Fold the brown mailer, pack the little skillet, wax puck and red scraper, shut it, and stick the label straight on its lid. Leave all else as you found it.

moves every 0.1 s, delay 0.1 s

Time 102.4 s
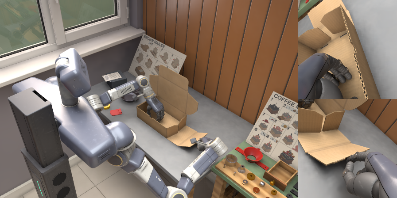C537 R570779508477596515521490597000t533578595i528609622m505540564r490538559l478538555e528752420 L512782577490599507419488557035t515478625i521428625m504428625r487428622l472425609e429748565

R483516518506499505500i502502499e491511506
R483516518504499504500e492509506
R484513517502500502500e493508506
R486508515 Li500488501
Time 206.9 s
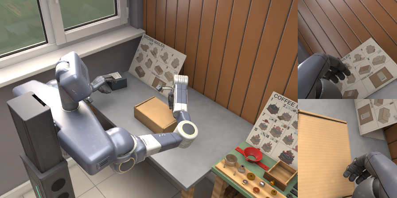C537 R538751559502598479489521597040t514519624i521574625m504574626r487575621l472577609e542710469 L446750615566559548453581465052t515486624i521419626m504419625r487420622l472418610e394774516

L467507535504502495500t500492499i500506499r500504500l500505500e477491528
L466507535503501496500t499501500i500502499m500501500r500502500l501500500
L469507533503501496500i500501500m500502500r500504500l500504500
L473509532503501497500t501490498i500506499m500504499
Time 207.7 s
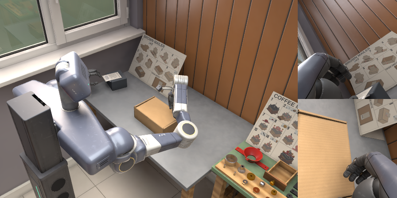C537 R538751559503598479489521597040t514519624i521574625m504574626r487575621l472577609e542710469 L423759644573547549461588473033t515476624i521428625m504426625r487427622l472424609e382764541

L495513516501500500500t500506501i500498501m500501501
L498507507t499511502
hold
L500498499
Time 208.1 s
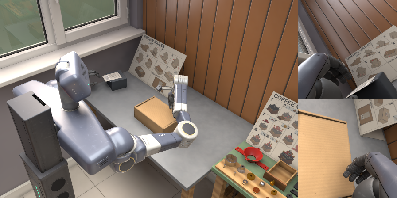C537 R538751559503598479489521597040t514519624i521574625m504574626r487575621l472577609e542710469 L421764650574546549461589474034t515477624i521428626m504428626r487427622l472426610e382761546

hold
hold
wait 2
R501499499
hold
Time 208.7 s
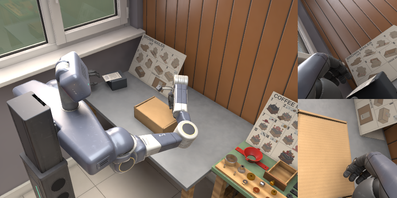C537 R538751559503598479489521597040t514519624i521574625m504574626r487575621l472577609e542710469 L421764650573547549461588474035t515478625i521428626m504428626r487427622l472426610e382761546

hold
L511505508
L520511516500501500500e506488520
L521510516
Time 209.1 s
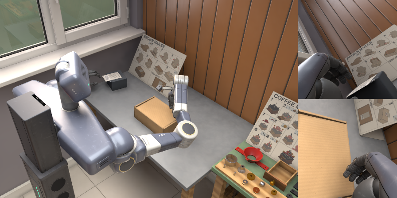C537 R538750559503598479489521597040t514519624i521574625m504574626r487575621l472577609e542710469 L424766653574546549461589474035t515478625i521428626m504428626r487427622l472426610e384758550

L517505514500501501500
L514501511
L511499508
L507499504
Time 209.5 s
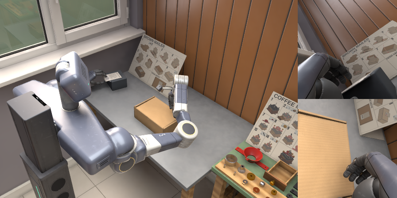C537 R538751559503598479489521597040t514519624i521574625m504574626r487575621l472577609e542710469 L431768659574547548460588474035t515478625i521428626m504428626r487427622l472426610e387754557

hold
hold
Lt500495500i500505500m500505500r500505500l500503500
Lt500494500i500506500m500506500l500504500
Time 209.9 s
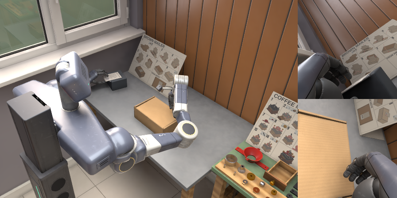C537 R538751559503598479489521597040t514519624i521574625m504574626r487575621l472577609e542710469 L432768660574547548460588474033t515477625i521429626m504430626r487428622l472426610e388753557

Lt500494500i500506500m500506500r500506500l500505500
Lt500495500i500506500m500506500r500506500l500505500
Lt500495500i500506500m500506500r500506500l500506500
Lt500496500i500507500m500506500r500506500l501506500
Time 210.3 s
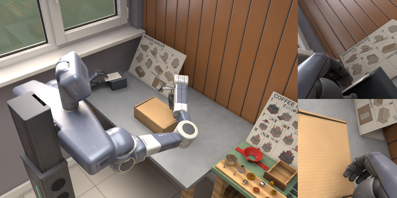C537 R538751559503598479489521597040t514519624i521574625m504574626r487575621l472577609e542710469 L432768660574547548460588474017t515470625i521437626m504438626r487436622l472433610e388753557

Lt500495500i500507500m500506500r500506500l501506500
Lt500495500i500507500m500506500r500506500l500506500
Lt500495500i500507500m500506500r500506500l500506500
Lt500495500i500502499m500501499r500506500l500506500
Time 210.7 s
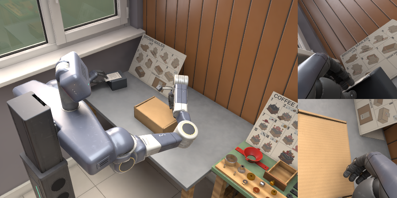C537 R538751559503598479489521597040t514519624i521574625m504574626r487575621l472577609e542710469 L432768660574547548460588475005t515464625i521444627m504444626r487444622l472441610e388753557

Lt500495500m500500499r500505500l500506500
L500500499t500495500
Lt500497499i500505499m500502499l500505500
Lt500492497i500508499m500504499r501503499
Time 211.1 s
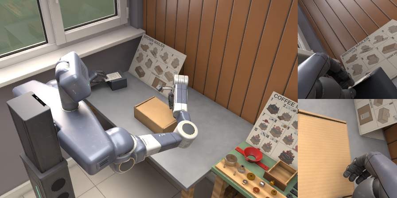C537 R538751559503598479489521597040t514519624i521574625m504574626r487575621l472577609e542710469 L432768660574547548460588475002t515462625i521444626m504444626r487447623l472447610e388753557

Lt501487495i499510497m500505498r501504498
L500498499t501485494i499509496
L500493498i499509496
L500485496t501488495
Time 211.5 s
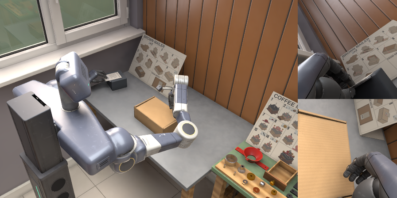C537 R538751559503598479489521597040t514519624i521574625m504574626r487575621l472577609e542710469 L433767660574547548460588475000t515459624i521447625m504446625r487448622l472450610e387754557

L499475486m501504499l500501500
L498467474i500509497
L503466467500499499500e491520469
L511471464
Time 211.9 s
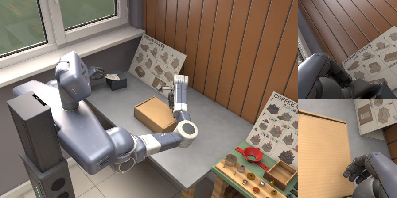C537 R538750559503598479489521597040t514519624i521574625m504574626r487575621l472577609e542710469 L433755651573547549461588474000t515458623i522448626m505446626r488451621l472450610e384761546

L522480462501498499500
L531488461502497498500
L536492460502497498500
L537494460502497498500
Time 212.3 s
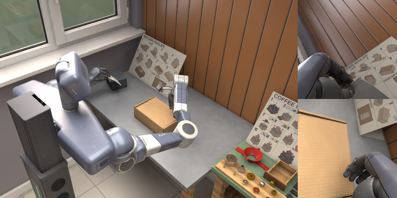C537 R538751559503598479489521597040t514519624i521574625m504574626r487575621l472577609e542710469 L445749634572545552463589474000t515458623i522448626m505446626r488451621l472451610e390770530

L537495460502497498500t502490497m500504498e518513463
L538496459502497498500e517510463
L537496460502496498500
L537496460502497498500
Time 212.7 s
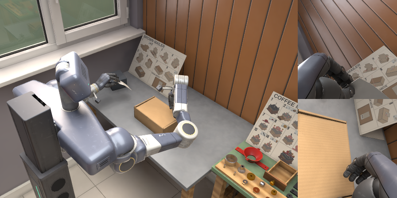C537 R538751559503598479489521597040t514519624i521574625m504574626r487575621l472577609e542710469 L462747617570542558467591474000t516458624i522448626m505446626r488451621l472451610e398775513

L537496460502497498500
L537497461502496498500
L537496461502497498500
L537496460502497498500
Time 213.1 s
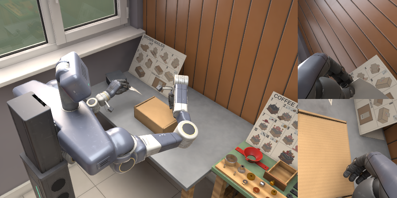C537 R538751559503598479489521597040t514519624i521574625m504574626r487575621l472577609e542710469 L479745600568538563472592475000t516458624i522448626m505446626r488451621l472451610e404775497

L537497460502496498500e504496476
L537498461501496498500e512494473
L535499462501497499500e530488461
L534497463502497499500e549476447
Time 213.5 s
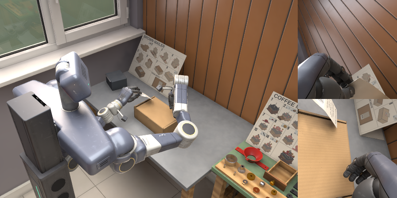C537 R538751559503598479489521597040t514519624i521574625m504574626r487575621l472577609e542710469 L495745582565536567475593474000t516458624i522448626m505446626r488451621l472451610e411772483

L534495464503497498500e558461442
L534495464503497498500e555450447
L529505470502497498500i498509496m500505497e542454462
L520517480501498499500
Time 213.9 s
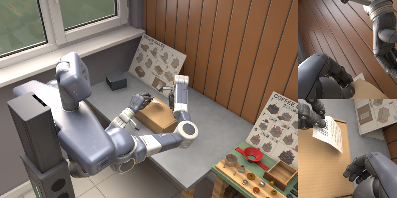C537 R538751559502598479489521597040t514519624i521574625m504574626r487575621l472577609e542710469 L510744568562531572479595476000t516458624i521448626m505447625r488451621l472451610e433752460

L510524490
L503527496500500500500
L498524498
L496519497
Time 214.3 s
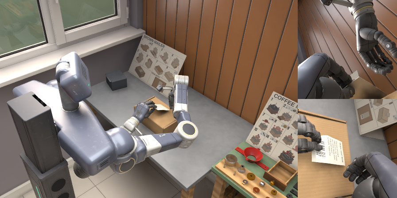C537 R538751559502598479489521597040t514519624i521574625m504574626r487575621l472577609e542710469 L513755565562531572480595477000t515458624i520448625m504447625r488451621l472451610e438748458

L497512498
L498504499
hold
hold
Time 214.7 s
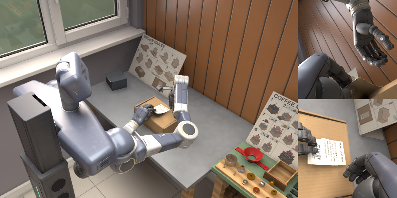C537 R538751559502598479489521597040t514519624i521574625m504574626r487575621l472577609e542710469 L512758564562531572480595477000t515458624i520448625m504447625r488451621l472451610e438748458

hold
hold
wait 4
R491502510 L497500503500504500500
R483506520 L496500505500507500500t503491497i500510496m500504498e483522512
